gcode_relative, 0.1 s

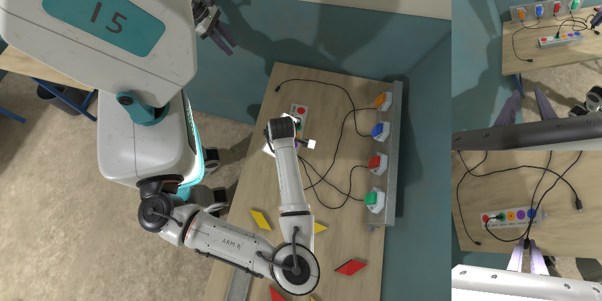R 421 -45 137, 17 25 -95, -67 -68 -30, 15. L 347 413 163, 55 -33 -77, -52 -86 0, 40. Base. Camera 234 -310 861, -1 35 -94, 98 -20 -8

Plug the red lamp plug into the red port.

T1 G91 G1 X14.1 Y11.2 Z1.1 A-1.8 B-2.9 C2.2 S0.0
